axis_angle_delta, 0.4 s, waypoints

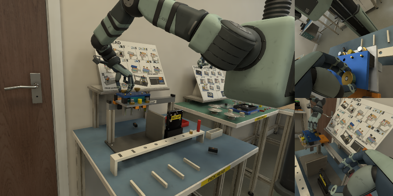R 378 -148 398, -29 50 -82, 87 50 -1, 35, tips 12 15 104, 20 63 105, 5 64 105, -9 34 55. L 478 279 275, 0 -1 -100, 70 71 -1, 19, tips 11 -23 104, 20 -55 105, 4 -54 106, -9 -36 47. Base. Camera -170 629 401, 79 -58 -21, -58 -81 5

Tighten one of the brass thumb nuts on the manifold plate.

right position: 0.0 0.0 0.0; rotation: -0.99 0.05 -0.13 0.1; gripper: 3.6; thumb: 0.0 0.0 0.0; index: 0.0 0.0 0.0; middle: 0.0 0.0 0.0; ring: 0.0 0.0 -0.1
left position: 0.0 0.3 0.0; rotation: 0.31 0.37 0.88 2.4; gripper: 1.9; thumb: 0.0 0.1 0.0; index: 0.0 -0.1 0.0; middle: 0.0 -0.1 0.0; ring: 0.0 0.0 0.0
base: 0.0 0.0 0.0
